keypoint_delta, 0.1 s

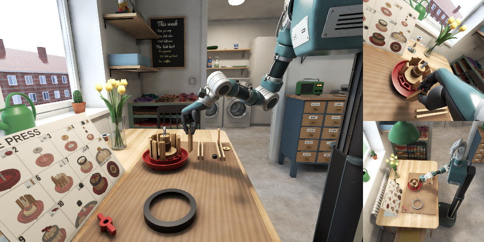R 33 214 687, -3 100 2, -85 -4 53, 4, tips 14 36 124, 25 54 126, 5 56 125, -10 43 56, -22 42 51. Base. Camera 1136, 0 24 97, 100 1 0

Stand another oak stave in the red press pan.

R456499495494499501503499498t504528488i496485493m500487494r500500500l501499501 B500500500
